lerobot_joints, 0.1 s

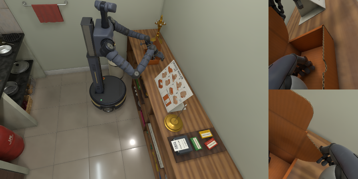R joints 54 26 -50 100 39 -81 48, 596 -63 132, -1 18 -98, 99 15 1, 71, tips 15 4 125, 21 91 126, 4 89 126, -13 90 122, -27 92 108. L joints 40 34 -48 97 59 -65 -13, 542 100 17, 1 0 -100, -56 83 0, 70, tips 15 -4 124, 21 -89 125, 4 -88 125, -13 -90 122, -27 -91 108. Torso joints 627. Base. Camera 189 -1263 1186, 9 59 -80, 100 -6 7
{"right_j1.pos": 54.0, "right_j2.pos": 25.8, "right_j3.pos": -49.5, "right_j4.pos": 100.1, "right_j5.pos": 38.7, "right_j6.pos": -81.3, "right_j7.pos": 47.6, "right_grip.pos": 74, "right_thumb_x.pos": 15.1, "right_thumb_y.pos": 3.8, "right_thumb_z.pos": 124.7, "right_index_x.pos": 21.4, "right_index_y.pos": 90.7, "right_index_z.pos": 125.6, "right_middle_x.pos": 3.9, "right_middle_y.pos": 89.3, "right_middle_z.pos": 125.6, "right_ring_x.pos": -12.7, "right_ring_y.pos": 89.6, "right_ring_z.pos": 121.9, "right_little_x.pos": -27.4, "right_little_y.pos": 92.0, "right_little_z.pos": 108.2, "left_j1.pos": 40.4, "left_j2.pos": 33.8, "left_j3.pos": -47.7, "left_j4.pos": 97.1, "left_j5.pos": 59.2, "left_j6.pos": -65.1, "left_j7.pos": -13.3, "left_grip.pos": 73, "left_thumb_x.pos": 14.5, "left_thumb_y.pos": -3.8, "left_thumb_z.pos": 124.1, "left_index_x.pos": 21.2, "left_index_y.pos": -89.4, "left_index_z.pos": 125.1, "left_middle_x.pos": 4.2, "left_middle_y.pos": -88.4, "left_middle_z.pos": 124.6, "left_ring_x.pos": -12.8, "left_ring_y.pos": -89.5, "left_ring_z.pos": 121.8, "left_little_x.pos": -27.3, "left_little_y.pos": -91.3, "left_little_z.pos": 108.5, "t1.pos": 627.3, "forward.pos": 0.0, "left.pos": 0.0, "turn_left.pos": 0.0}

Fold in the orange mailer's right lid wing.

{"right_j1.pos": 51.0, "right_j2.pos": 28.8, "right_j3.pos": -50.6, "right_j4.pos": 106.6, "right_j5.pos": 37.9, "right_j6.pos": -79.5, "right_j7.pos": 49.7, "right_grip.pos": 73, "right_thumb_x.pos": 15.2, "right_thumb_y.pos": 3.9, "right_thumb_z.pos": 124.7, "right_index_x.pos": 21.4, "right_index_y.pos": 89.1, "right_index_z.pos": 125.8, "right_middle_x.pos": 3.9, "right_middle_y.pos": 89.4, "right_middle_z.pos": 125.6, "right_ring_x.pos": -12.6, "right_ring_y.pos": 89.0, "right_ring_z.pos": 121.9, "right_little_x.pos": -27.3, "right_little_y.pos": 92.0, "right_little_z.pos": 108.5, "left_j1.pos": 39.7, "left_j2.pos": 33.8, "left_j3.pos": -48.1, "left_j4.pos": 96.0, "left_j5.pos": 59.1, "left_j6.pos": -64.4, "left_j7.pos": -14.0, "left_grip.pos": 74, "left_thumb_x.pos": 14.8, "left_thumb_y.pos": -3.8, "left_thumb_z.pos": 124.0, "left_index_x.pos": 21.3, "left_index_y.pos": -88.9, "left_index_z.pos": 125.1, "left_middle_x.pos": 4.2, "left_middle_y.pos": -90.1, "left_middle_z.pos": 125.0, "left_ring_x.pos": -12.7, "left_ring_y.pos": -89.0, "left_ring_z.pos": 121.7, "left_little_x.pos": -27.2, "left_little_y.pos": -91.4, "left_little_z.pos": 108.7, "t1.pos": 627.1, "forward.pos": 0.0, "left.pos": 0.0, "turn_left.pos": 0.0}
